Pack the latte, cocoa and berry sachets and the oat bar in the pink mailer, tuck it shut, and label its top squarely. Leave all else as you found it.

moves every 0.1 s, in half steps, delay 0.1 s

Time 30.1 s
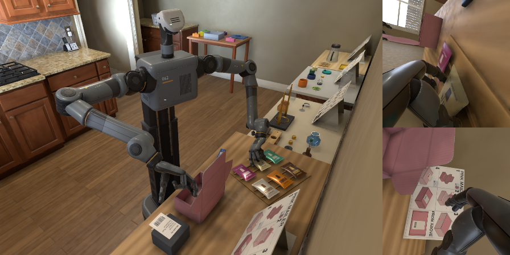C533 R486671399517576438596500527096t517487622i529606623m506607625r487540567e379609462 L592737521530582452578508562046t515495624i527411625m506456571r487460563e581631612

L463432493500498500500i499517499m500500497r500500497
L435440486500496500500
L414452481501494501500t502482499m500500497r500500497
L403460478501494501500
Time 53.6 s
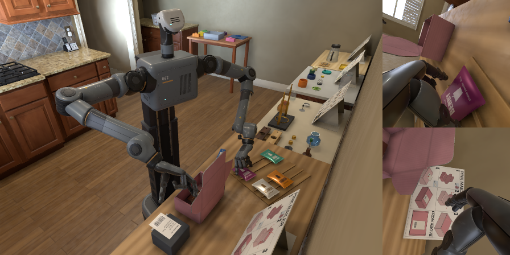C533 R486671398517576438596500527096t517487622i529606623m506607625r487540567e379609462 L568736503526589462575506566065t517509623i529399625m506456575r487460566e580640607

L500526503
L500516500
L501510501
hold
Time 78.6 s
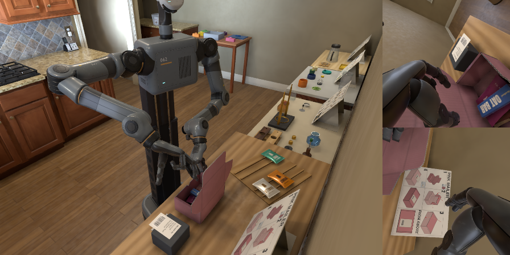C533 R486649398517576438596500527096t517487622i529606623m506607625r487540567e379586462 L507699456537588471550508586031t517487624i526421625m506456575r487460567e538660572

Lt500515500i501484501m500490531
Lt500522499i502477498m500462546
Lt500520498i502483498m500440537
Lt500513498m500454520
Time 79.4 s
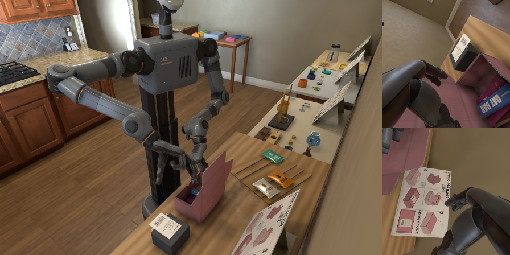C533 R486648399517576438596500527096t517487622i529606623m506607625r487540567e379586462 L507699456537588471550508586096t516512622i529395624m506398625r487460567e538660572

R501504501501494501500t500508502i499492501m500491500 L505496509500504500500t500485502i499509501m500512500
R501510504503488503500t500512502i499489501m500488500 L512490519503510500500t500483501i499511501m500512500
R503516506501480504500t500510501i499488500m500488500 L523482533503520500500t500488500i499512500m500512500
R505522509503472506500t500511500i499489500m500488500 L532476544503528500500t500490500i499510500m500512500
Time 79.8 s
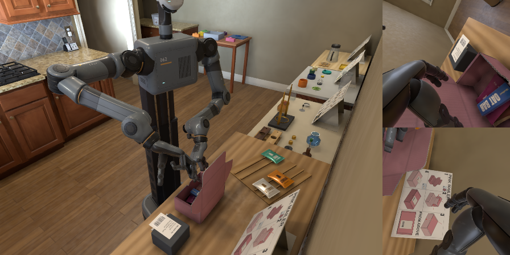C533 R486650399519577439595500531088t517494624i528598625m506599625r487540567e380585461 L508698458536588470553507585079t517499624i528403625m506405625r487460567e541659573

R507528510504466507500t500510500i499488500m500488500 L539474551504534499500t500494500i499511500m500512500
R508528512505464506500t500510500i499489500m500488500 L542472551504536499500t500493500i499510500m500505500
R508528512505464506500t500510500i500495500m500495500 L545470549504536499500i500504500m500505500
R507530510505464506500t500503500i500496500m500496500 L548468546504536499500i500504500
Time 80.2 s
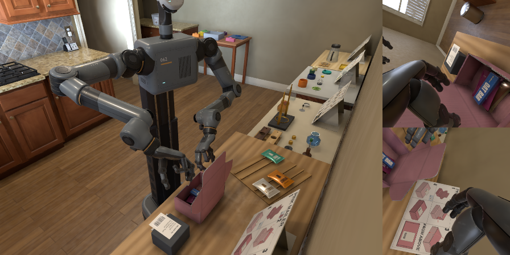C533 R487655401529579447585504552061t517507624i527584625m506584625r487540567e383588459 L516693468529589464571505570056t517489624i527416625m506417625r487460567e558651581

R507530510504464507500t500502500m500498500 L552468542504536499500t500497500i500501500r500500499
R508530509504464507500t500499500i500499500m500499500 L554470538504536499500t500499500i500502500m500501500r500500499
R508528509503464506500t500506499i500497499m500497499r500500499 L554478529506536500500t500496500i500502500m500502500
R508528509505464506500t500501500i500499500m500499500r500500501 L554486521507536499500t500501500i500501500m500499500r500500501
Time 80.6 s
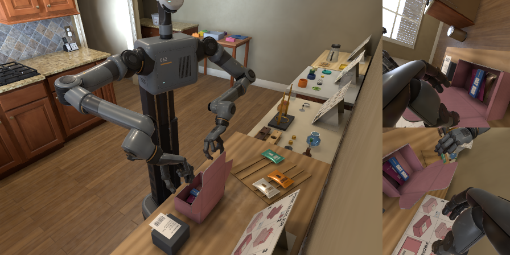C533 R489662404538582458568505573053t517511624i527580625m506581625r487540567e388596455 L526687477520589460587502549050t517486624i527419625m506420625r487460566e577633586

R507530507504464507500t500504500i500498500m500497500r500501500e543528479 L555496512507536499500m500499500r500500501
R507530507504464507500t500499500i500502500m500501500r500500501e545524481 L552504506504534499500m500499500
R507530507504464507500i500501500m500501500e546524482 L548508499503532500500
R508530509504464507500 L543510499504530502500
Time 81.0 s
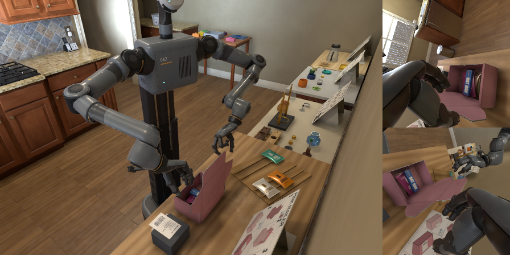C533 R491668406544585472546506589048t517514624i526579625m506579624r487541567e396602451 L537686481511590459597500525050t517486624i527420625m506420625r487460567e586614583

R508528509504464507500 L531506498504522502500
R508528509504466507500 L518504499503514500500
R508530509503466506500
R508530509503464506500
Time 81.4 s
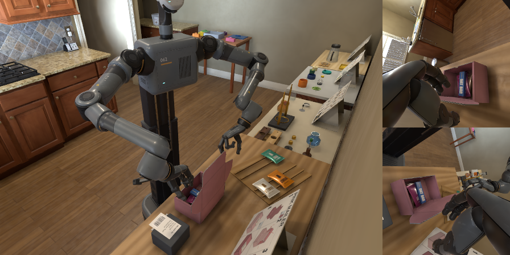C533 R493675408546588487520504598050t517513624i527580625m506580624r487540567e407607448 L543687481503591459600500508050t517487624i527420625m506420625r487460567e587612580

R508530509504464507500
R511528509504466507500
R510528507504468507500
R510526507503470506500
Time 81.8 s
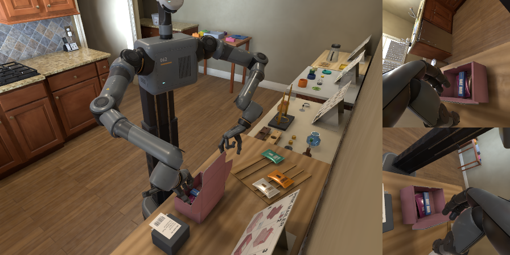C533 R494681411543590501493502600050t517513624i527580625m506580624r487540567e421612447 L543687480503591459600500508050t517487624i527420625m506420625r487460567e587612579

R505518506501478504500
R503510506500486503500
hold
R500502500
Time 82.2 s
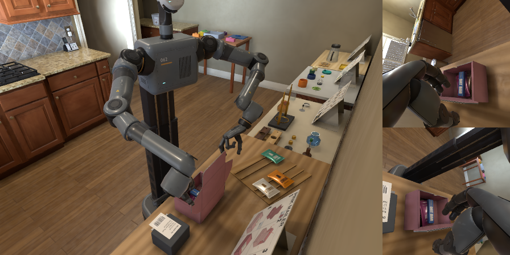C533 R496686412540591510476500597050t517513624i527580625m506580624r487540567e431613447 L544687480503591459600500508050t517487624i527420625m506420625r487460567e587612579

hold
hold
hold
Rt500501500 Lt500499500i500501500m500501500
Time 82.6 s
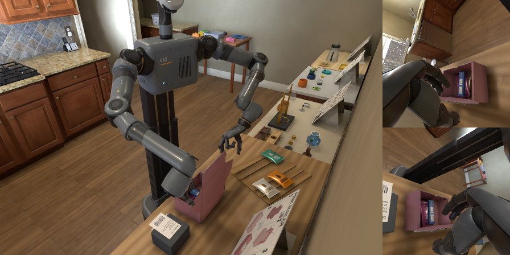C533 R496686412540591510476500597050t517513624i527580625m506580624r487540567e432613447 L543687480503591459600500508050t517487624i527420625m506420625r487460567e587612579

R503508503t500505500i500495500m500495500 L499506499t500495500i500505500m500505500
R507520507501498501500 L499512496
R511530509t500505500i500495500m500495500 L497522494500502500500t500495500i499506500m500505500
R512534510t500504500i500495500m500495500e521508505 L498528491t500496500i499506500m500505500
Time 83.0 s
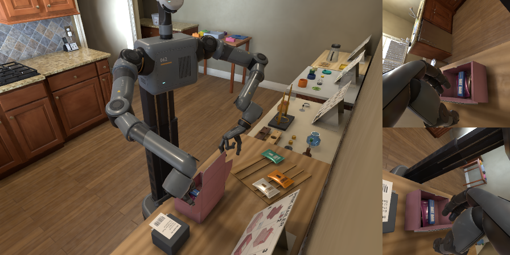C533 R496688413539591510475500597044t517516624i526576625m506577624r487540567e433614447 L543689480503591459600500508043t517483624i526424625m506423625r487460567e587613579

R512536513t500504500i500495500m500495500 L495532488t500496500i499506500m500505500
R511534512t500504500i500495500m500495500 L492532488t500496500i499506500m500505500
R507530510t500504500i500495500m500495500 L491528490t500496500i499506500m500505500
R504524507t500504500i500495500m500495500 L495524491t500495500i499507500m500505500
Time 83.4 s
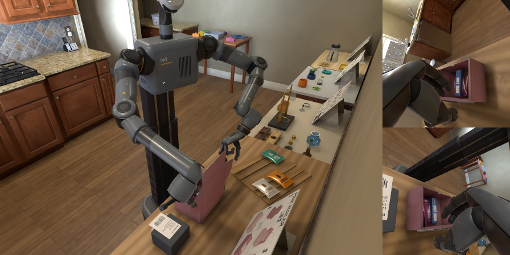C533 R499695416539592511475499597033t517521624i526571625m506571624r487540567e438617449 L542695478502591460600500507032t517479624i526431625m506429625r487460567e585617575

R504516507t500504500i500495500m500495500 L496516496t500495500i499507500m500505500
R501508504t500505500i500495500m500495500 L496508498t500495500i499507500m500505500e500498494
R498502504t500505500i500495500m500495500 L496502501t500495500i499507500m500505500
R496500504t500505500i500495500m500495500 L494500503t500495500i499507500m500505500
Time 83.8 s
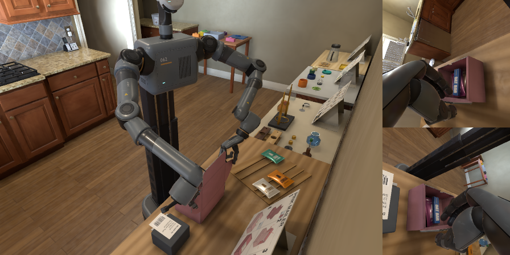C533 R500699417539592511475499597023t517525624i525565625m506565624r487540567e439619450 L541699476503591459600500507020t517474624i525439625m506435625r487460567e584619573

R491500508t500505500i500495500m500495500 L488500505t500495500i499507499m500505500
R490500512t500505500i500495500m500495500 L484500506t500494500i499506499m500505500
R488500516t499500500i500495500m500500499 L481500506t500500499m500506500
R489500518i500495500m500501500 L480498505500498500500t501493498i500503499m500502499r500500499
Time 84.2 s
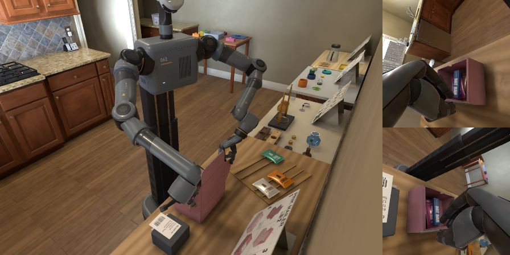C533 R498699418539592511475499597013t517530624i525559625m506560625r487540567e435619449 L539699477503591459600500507009t517469624i524447625m506441625r487460567e585618574

R492500521500504500500t500499499i499495500 L477500502500496500500t502487496i500505498m500504497r500500497
R492500521500510500500t501505499i500499499m500499500r500500499 L476500500500490500500t502480494i499507497m500505496
R494500520500520500500t501513497i500497498m500495498r500500498 L480500499500480500500t502482494m500508496r500500497
R495500518500530500500t502519495i500495497m500492497r500500497e445494502 L485498498500470500500m500509496r500500497
